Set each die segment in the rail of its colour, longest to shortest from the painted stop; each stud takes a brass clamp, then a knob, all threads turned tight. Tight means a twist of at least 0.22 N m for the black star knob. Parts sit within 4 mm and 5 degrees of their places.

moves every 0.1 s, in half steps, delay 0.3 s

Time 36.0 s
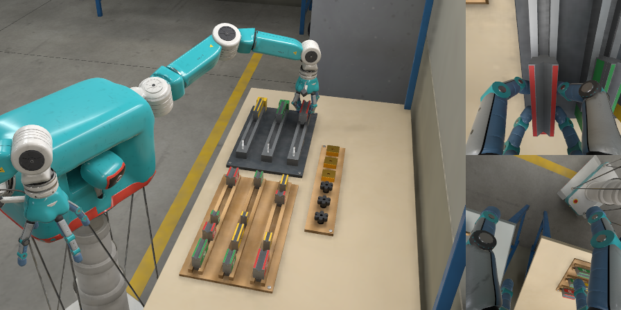C535 R409682442499600500565501576126t500427623i572500623m500572623r428500623e341650429 L561735664500600500414500450036t500525622i525500622m500475622r475500622e490668659

L498502501m497537475
L498502501m497537475
L498500501m497537475
L500496504m497537475
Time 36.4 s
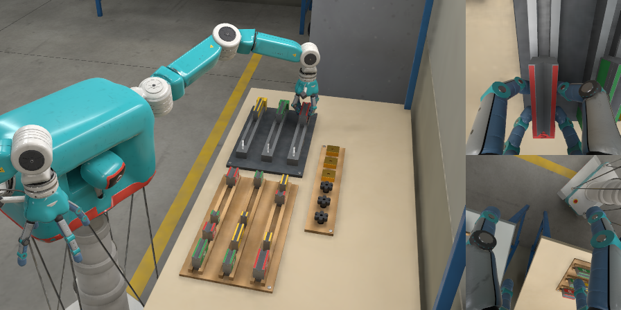C535 R409682442499600500565501576126t500427623i572500623m500572623r428500623e341650429 L561737664500600500414500450036t500525622i525500622m500475622r475500622e490668658

L499494506m497537475
Lm497537475
Lm497537475
Lm497537475
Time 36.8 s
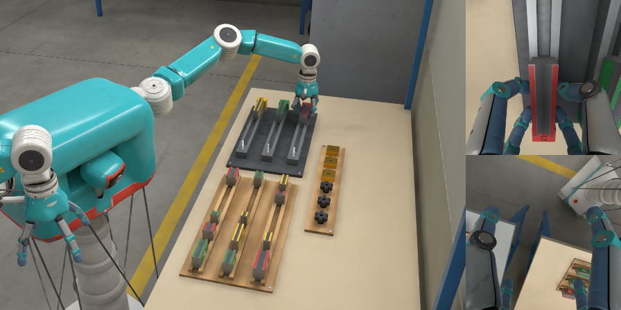C535 R409682442499600500565500576126t500427623i572500623m500572623r428500623e341650429 L561738665500600500414500450036t500525622i525500622m500476622r475500622e491668658

Lm497537475
L499498503t500487495i480500491m498521491r520500491
Lt500499500i499500500m500501500r501500500
L499496503t500501500i501500500m500499500r499500500
L499496503t500502500i502500500m500498500r497500500
L499494503t500503500i503500500m500497500r497500500
L498492501r497500500
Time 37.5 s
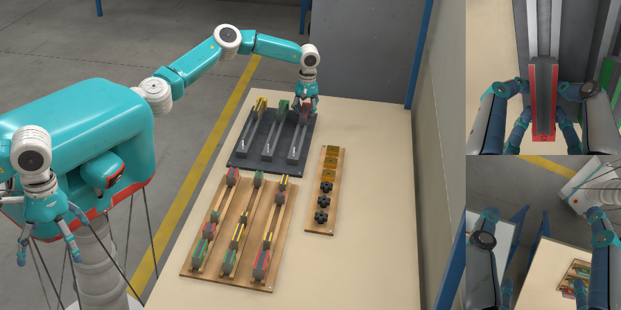C535 R409682442499600500565500576126t500427623i572500623m500572623r428500623e341650429 L561738665500600500414500450039t500526622i526500623m500474623r474500622e491668658

L498482501t500502499i502500499m500498499
L498468501t500501499
L493460485i502500500m500497500
L484460460t500501500r499500500
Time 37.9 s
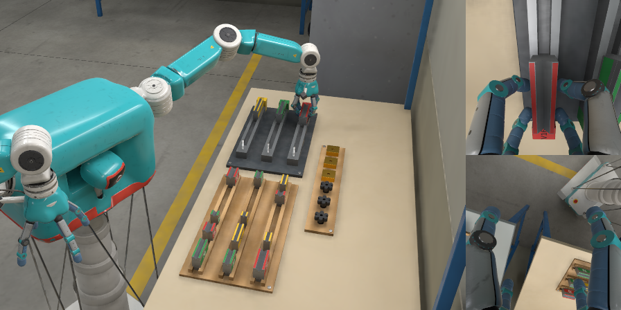C535 R409682442499600500565500576126t500427623i572500623m500572623r428500623e341650429 L561737665500600500414500450045t500530622i529500623m500471623r470500623e490668658

L473470436t500501501i502500501r498500500
L466484417t500502501m500498500
L461494406i502500500
L460498404m500499500
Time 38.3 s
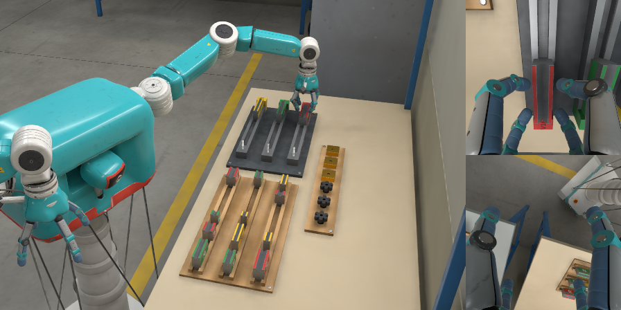C535 R409682442499600500565500576126t500427623i572500623m500572623r428500623e341650429 L559729659500600500414500450048t500531622i531500622m500469623r469500623e486666661

L460498404498500501500i501500500
L462496403
L461498402
L459498403
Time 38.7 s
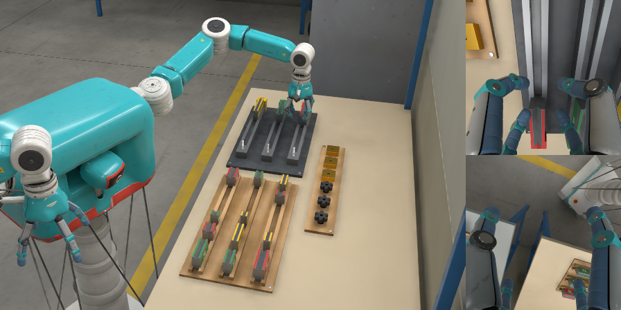C535 R409682442499600500565500576126t500427623i572500623m500572623r428500623e341650429 L551728639501600501414501450051t500532623i532500623m500467623r468500623e483664663

L460498404
L462498403
L462498403
L460496404
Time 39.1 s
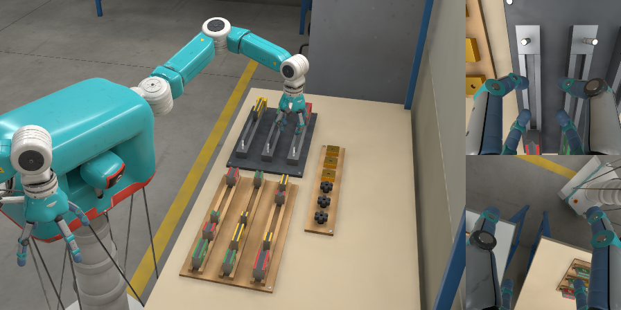C535 R409682442499600500565500576126t500427623i572500623m500572623r428500623e341650429 L542728617500600500414500450051t500532623i533500623m500467623r467500623e486664661

L460496404
L460498404e543500451
L459498403
L461496402
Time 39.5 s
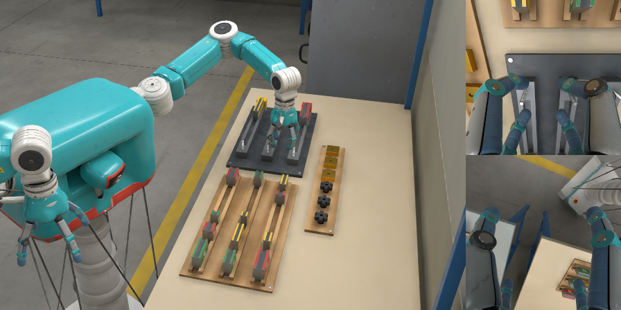C535 R409682442499600500565500576126t500427623i572500623m500572623r428500623e341650429 L534728595500600500414500450051t500532623i533500623m500467623r467500623e494666654

L460498404
L460498404
L460496404e537496417
L460496404
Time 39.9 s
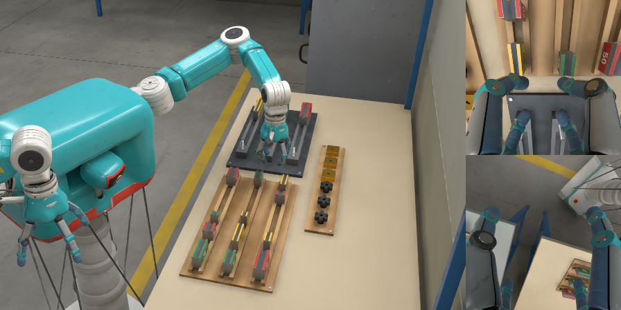C535 R409682442499600500565500576126t500427623i572500623m500572623r428500623e341650429 L525728573500600500414500450051t500532623i533500623m500467623r467500623e504666640

L460496404
L460498404
L460498404
L459496403e509500399
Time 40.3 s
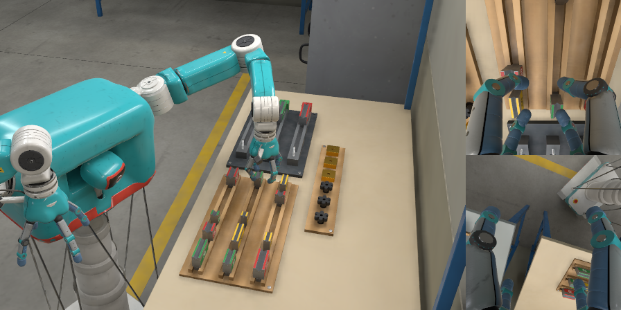C535 R409682442499600500565500576126t500427623i572500623m500572623r428500623e341650429 L516728552500600500414500450051t500532623i533500623m500467623r467500623e511665621

L460498404500500500500e502500399
L460500404e496504401
L463506412498500501500e491506411
L470512427
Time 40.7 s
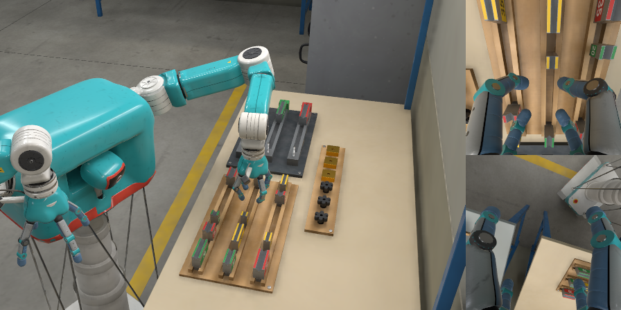C535 R409682442499600500565500576126t500427623i572500623m500572623r428500623e341650429 L508728530501600500414501450051t500532623i533500623m500467623r467500623e514666599

L478520450
L487524473
L494520487
L498508497
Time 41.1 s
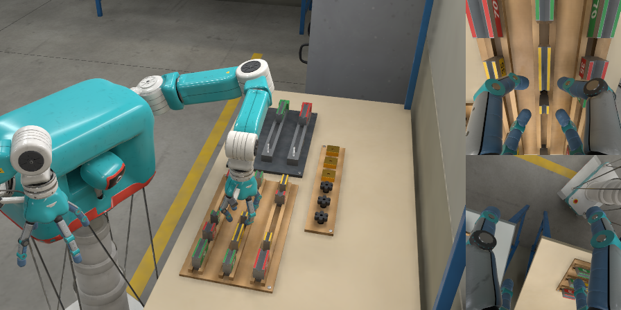C535 R409683442499600500565500576126t500427623i572500623m500572623r428500623e341650429 L500731512500600500414500449051t500532623i533500623m500467623r467500623e511668582

hold
hold
hold
hold
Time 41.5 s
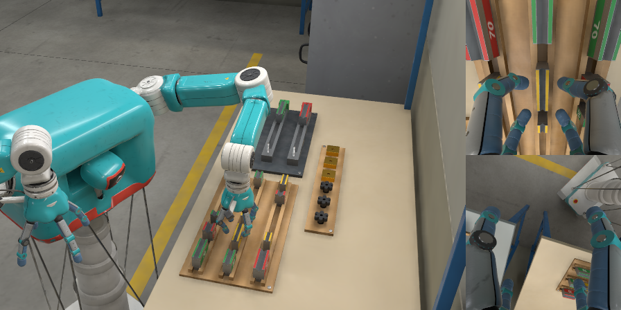C535 R409682442499600500565500576126t500427623i572500623m500572623r428500623e341650429 L499734509500600500414500449051t500532623i533500623m500467623r467500623e511670580

L499498503
hold
hold
hold
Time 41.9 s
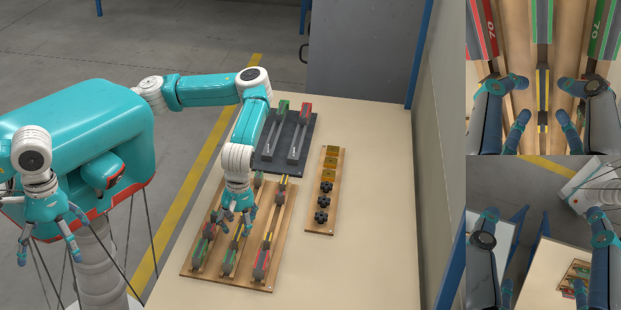C535 R409683442499600500565500576126t500427623i572500623m500572623r428500623e341650429 L499734509500600500414500449051t500532623i533500623m500467623r467500623e511670580

L499510503t500496500i496500500m500504500r504500500
L501522502501500502500
L501528502i496500500m500504500
L500526500t500496500i496500500m500504500r504500500
